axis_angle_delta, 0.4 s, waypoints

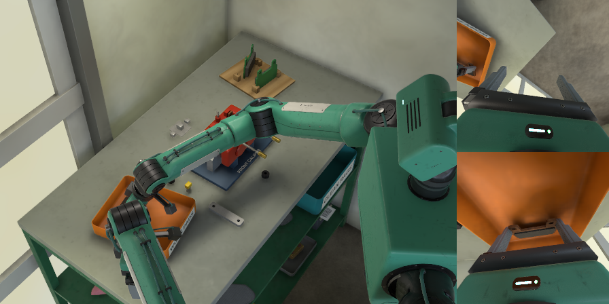R 734 -245 37, 33 -12 -94, 35 94 0, 96. L 653 46 202, 0 0 -100, 0 100 0, 110. Base. Camera 403 741 1415, 4 -67 -74, -100 -6 0

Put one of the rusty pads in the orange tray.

right position: -0.4 0.2 -1.4; rotation: 0.26 0.96 0.09 1.0; gripper: 9.1
left position: 0.0 -0.1 0.0; rotation: -0.56 -0.82 -0.13 0.1
base: 0.0 0.0 0.0
